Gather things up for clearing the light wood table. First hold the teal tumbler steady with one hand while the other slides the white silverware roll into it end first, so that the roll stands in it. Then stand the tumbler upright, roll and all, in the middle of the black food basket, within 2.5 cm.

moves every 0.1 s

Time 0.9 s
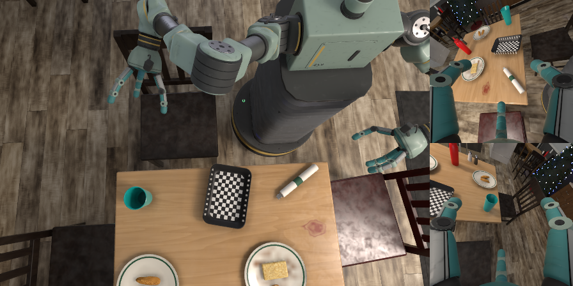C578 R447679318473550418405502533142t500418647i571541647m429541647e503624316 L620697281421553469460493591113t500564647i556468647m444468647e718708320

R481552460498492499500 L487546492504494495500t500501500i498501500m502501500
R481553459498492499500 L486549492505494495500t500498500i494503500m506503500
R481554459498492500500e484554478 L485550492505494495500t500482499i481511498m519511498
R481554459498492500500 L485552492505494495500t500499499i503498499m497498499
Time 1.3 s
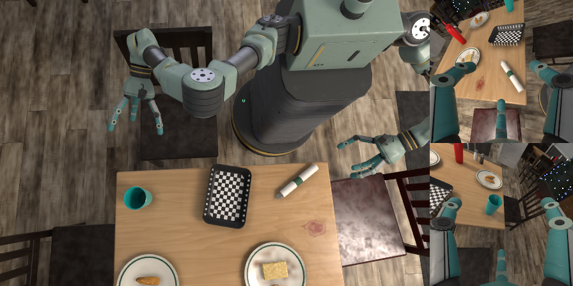C578 R440697304482549415403504523142t500418647i571541647m429541647e496640309 L615713278426559468454490588095t500559647i546473647m453473647e715714320

R481554459498493500500 L485552492505494495500
R481553459498493499500 L486552491505494494500e480525499
R481553459499492499500 L486551491505494494500t500504500
R481553458499492499500 L486550491505494495500
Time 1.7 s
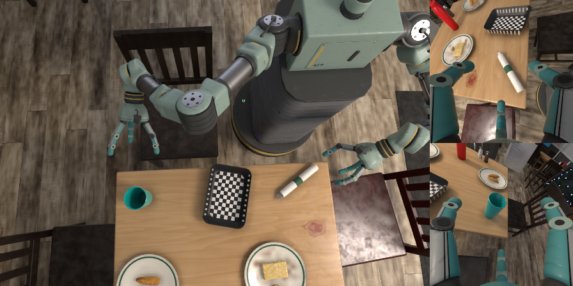C578 R434714290490547413401505514142t500418647i571541647m429541647e492659304 L610731274432565467447488584106t500562646i553469646m447469646e709722319

R481552460499492499500 L487547492505494495500
R483550461498493500500 L488542493504495496500
R485544466498494500500 L490535495504496496500
R487537471499495500500 L492528496503497497500
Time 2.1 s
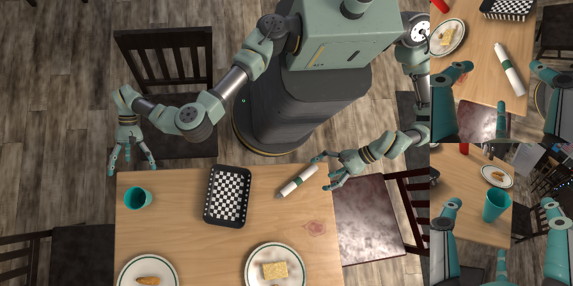C578 R428732277498546411400506505142t500418647i571541647m429541647e489679303 L606746272437570466442486580108t500562647i553469646m447469646e703728319

R490528478499496500500 L495521497502497498500
R493519484 L496516498501498498500
R497511491 L498509499
L499504500500499499500
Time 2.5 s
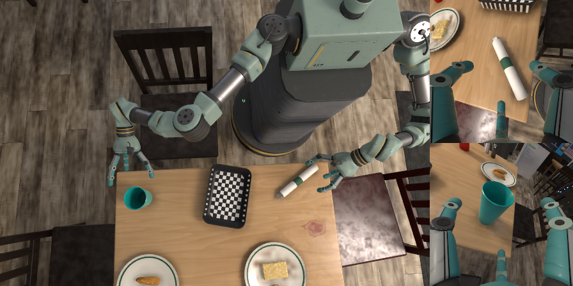C578 R425740270502545411400506501142t500418647i571541647m429541647e487687306 L604752270440572466440486579108t500562647i553469646m447469646e700731319

R501500499500500500500
hold
R501498501
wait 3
R501497502 L502498501
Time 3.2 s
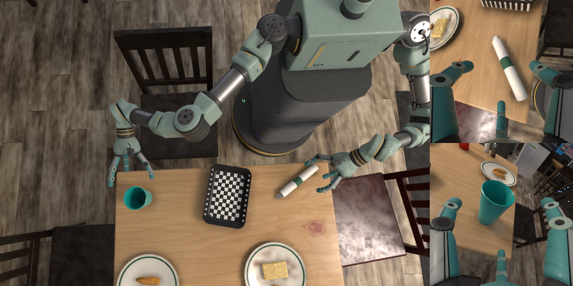C578 R425740270502545411400506501142t500418647i571541647m429541647e487687306 L604753270440573466439487578108t500562647i553469646m447469646e700731319

R502496502 L502497501
hold
hold
hold
Lt500501500i495503500m505503500
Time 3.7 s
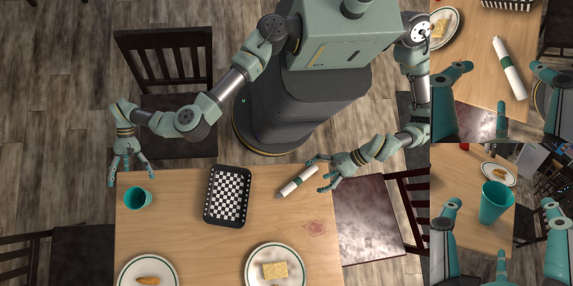C578 R425740270502545411400506501142t500418647i571541647m429541647e487687306 L604752270440573466439487578108t500562647i553469646m447469646e700731319

Li482511500m519511500
Li488507503m512507503
Li492505504m508505504
Li492505504m508505504
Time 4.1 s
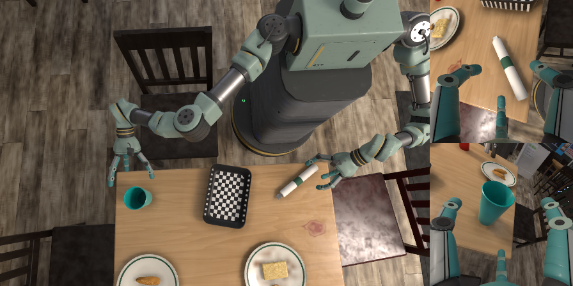C578 R425740270502545411400506501142t500418647i571541647m429541647e487687306 L604752270440573466439487578089t500563647i541476649m459476649e700731319

Li490506503m510506503
Li488507501m512507501
Li486508500m514508500
Li485508498m515508498
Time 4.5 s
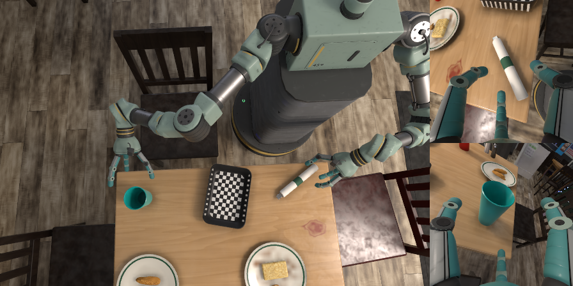C578 R425740270502545411400506501142t500418647i571541647m429541647e487687306 L604752270440573466439487578072t500563647i530483651m471483651e700731319

Li485508498m515508498
Li486508497m514508497
Li486508496m513508496
hold
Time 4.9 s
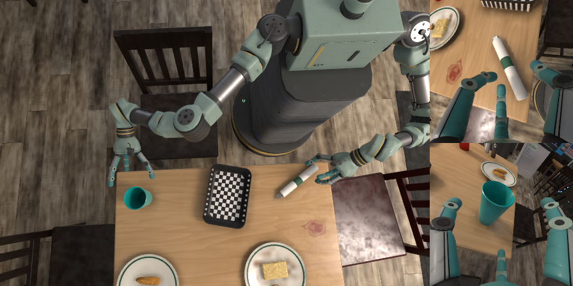C578 R425740270502545411400506501142t500418647i571541647m429541647e487687306 L604752270440573466439487578049t500563647i515491649m485491649e700731319

hold
R501501498 L501502502t500489500i495503499m505503499
R502504493 L501506502i496503500
R503509484 L501513502m504502500
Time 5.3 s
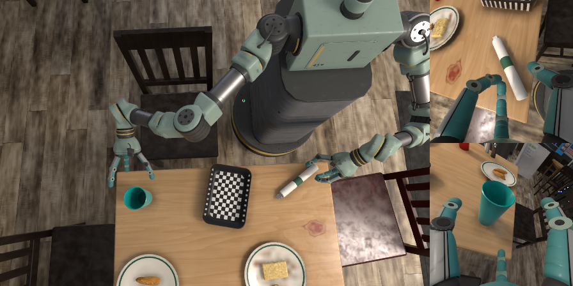C578 R425741269502545411400506501142t500418647i571541647m429541647e487687305 L604753271440573466439487578031t500556647i507497647m493496647e700731319

R505514476 L501519501500500501500t500494500
R504519467 L501525501t500495500i497501499
R504521462 L501528501t500495500
R502520461 L500526502t500495500
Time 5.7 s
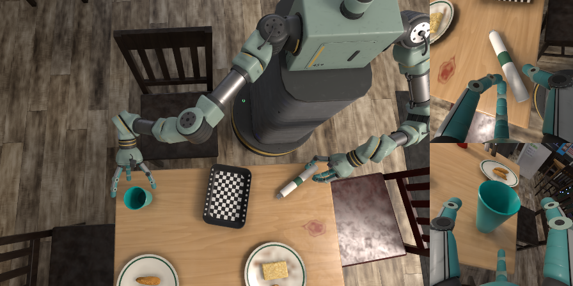C578 R426747259502545411400506501142t500418647i571541647m429541647e489691305 L604760271440572466439486578026t500549647i506497648m493497648e700735323

R501517465 L499523503500500500500t500495500e495514510
R501512473 L498517504t500495500e495512508
R500508481 L499512504t500495500
L499506503t500495500
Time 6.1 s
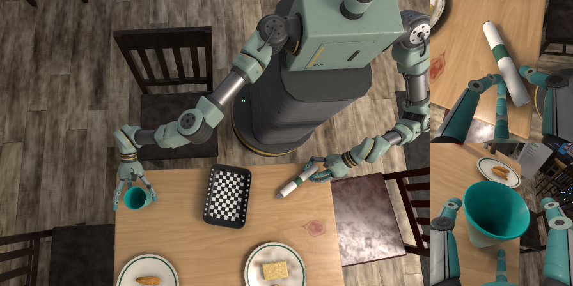C578 R426752250502545411400507501142t500418647i571541647m429541647e489695306 L604767271440572466439486578023t500544647i506497648m493497648e699739326

L500502502t500495500
R501499500 Lt500495500
Lt500495500
Lt500499500
Lt500487496i482509488m517509488
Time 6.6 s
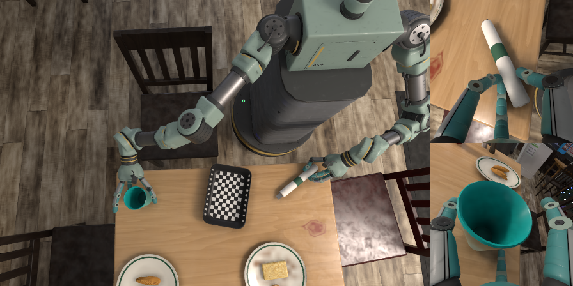C578 R426753248502545411400506501142t500418647i571541647m429541647e488696306 L603768272440572466439486578019t500538647i506497648m493497648e699739326

Rt500502500i495497501m505497501 Lt500475491i469516474m530517474
Rt500515505i480489506m520489506 Lt500466485i462521460m538521461
Rt500516505i479488506m521488506 Lt500468486
Rt500515503i479488504m521488504 Li463520461
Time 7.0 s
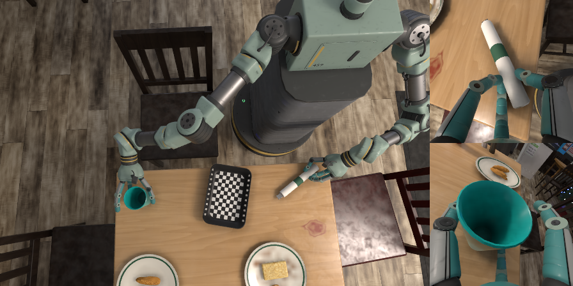C578 R426753248502545411400506501119t500429650i557533651m443533651e488696306 L603768271440572466439486578014t500534646i504499647m495498646e699739326

Rt500508501i479488502m521488502
Rt500506500i479488500m521488500
Rt500508500i482490499m518490499
Rt500508499i488493497m515491497
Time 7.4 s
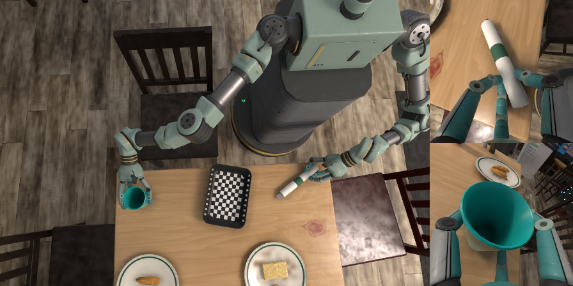C578 R426753248502545411400506501080t500437651i534520653m465522653e488696306 L603768271440572466439486578013t500534645i504499647m495498646e699739326

Rt500512499i489493497m515488496
Rt500516499i490491496m515484495
Rt500522498i489488495m515479494
Rt500528498i490486495m513477494
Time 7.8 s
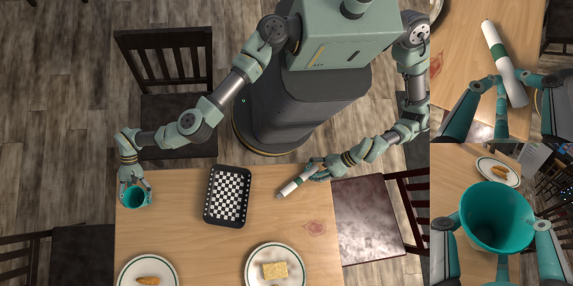C578 R426753248502545411400506501068t500439649i525517649m471522652e488696306 L603768271440572466439486578013t500534645i504499647m495498646e699739326

Rt500534497i490485494
Rt500534496i490483493
R502497501
R502493501501499500500 L501495501
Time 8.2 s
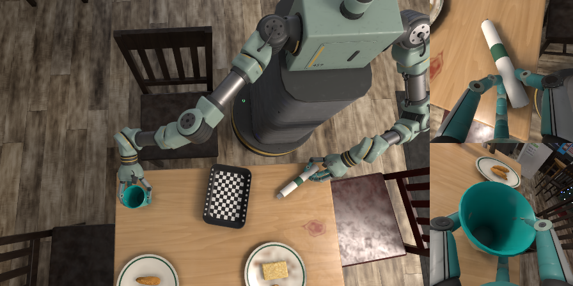C578 R426753248502545411400506501066t500441648i524516648m472522651e488696306 L603768271440572466439486578013t500534645i504499647m495498646e699739326

R503487501503498500500i497495499 L501490501
R505478500504497500500i495492497 L501481501
R508469500506495501500i493488496 L500473500501499501500
R517462498507492501500i490482495m511475494 L499462498505495502500
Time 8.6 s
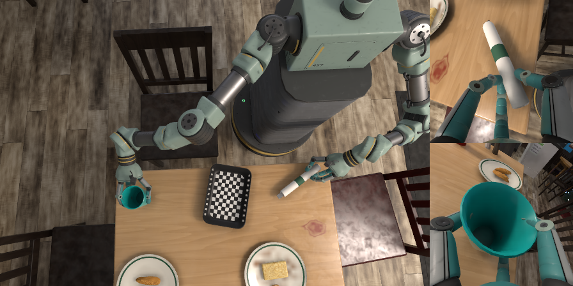C578 R427746247505550413400506498066t500443648i524518647m472524651e489692304 L603763271440572466439485578013t500534645i504499647m495498646e699737324

R529460497508489501500i490478494 L497454495510490503500
R544469494506485500500i491477493 L494445492515485504500
R557481492504482500500 L492440489519481505500
R565492491501480500500 L491437488522479506500e475469462
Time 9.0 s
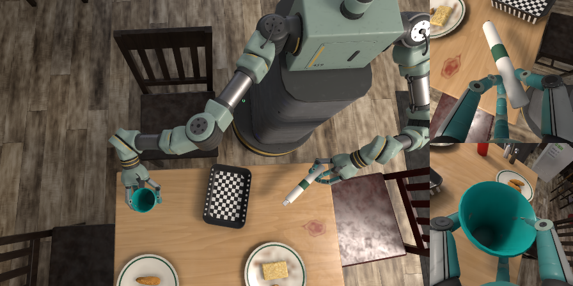C578 R442738245518555419402506482066t500442648i524516647m473523651e496683298 L601746268442575469428470563013t500534645i504499647m495498646e696730315

R568497491500480500500 L491435487523477506500e473467463
R570498491500479499500 L491435488524477507500
R571498492500479499500 L492434488523477507500
R571498491500479499500 L492434488523477507500
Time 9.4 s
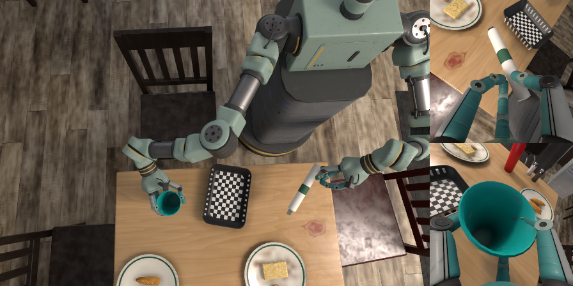C578 R464738242536555425408506461066t500442648i524516647m473523651e507679292 L598725264443578474418452532008t500518640i504508644m495507644e687718303

R571499491500479500500 L492434487523477506500t500476489i464516464
R571499491500479500500 L491434487523477506500t500486493i464510466m536511466e470455474
R571499491500479500500 L491435487523477506500t500510507i499490503m501491503
R570498491500479499500 L491436487524476507500t500508507
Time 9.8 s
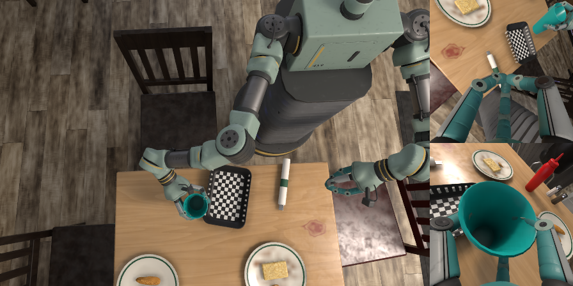C578 R487738239552556435420506441066t500442648i524516647m473523651e518675287 L595704259444580481419442496007t500520643i505505645m494505646e679703295

R570498490500479499500e533490492 L491438487524476507500
R562498492500481500500 L492448488522479506500t500500502
R541498495 L495466493514486504500t500496500m503499499
R520498499 L498484497t500494500
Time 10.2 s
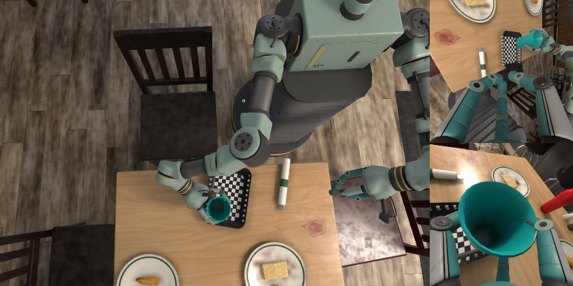C578 R506738236563555446432506427066t500442648i524516647m473523651e528672285 L593689256442581487426442466008t500522646i506499648m493498648e671690290

Lt500495500
Lt500495500
Lt500495500
L501499501500500500500t500495500
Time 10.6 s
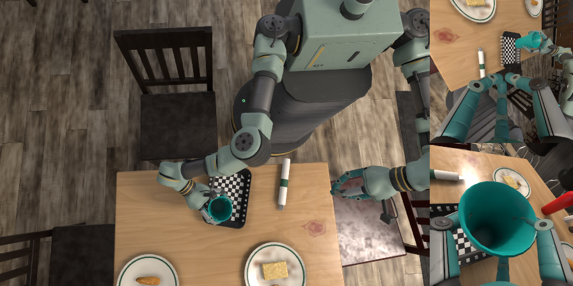C578 R506738236564555446433506426066t500442648i524516647m473523651e529672285 L593688256442581487427442465004t500516647i506498648m493498648e670689290

Lt500510500i501498499m500498499
Lt500519502
Lt500524503i500498499
Lt500526502
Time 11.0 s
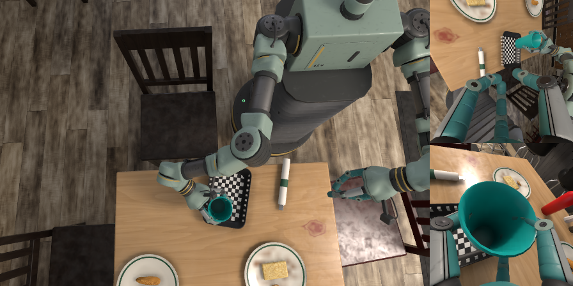C578 R506738236564555446433506426066t500442648i524516647m473523651e529672285 L593689255442581487427442465018t500535649i508497647m493496647e670689290

Lt500525500
Lt500523498
Lt500517497
hold
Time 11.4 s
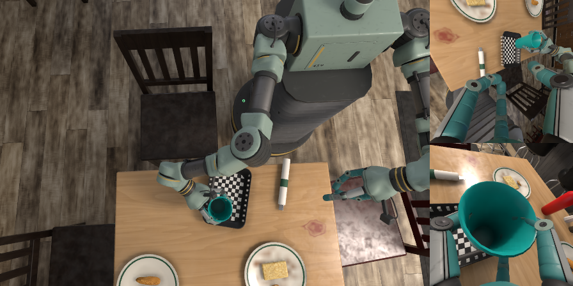C578 R506738236564555446433506426066t500442648i524516647m473523651e529672285 L593689256442581487427442465036t500561647i508496647m493496647e670689290

Lt500504499
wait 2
L501502503499501499500
L500507505497502497500
L498516508495503494500
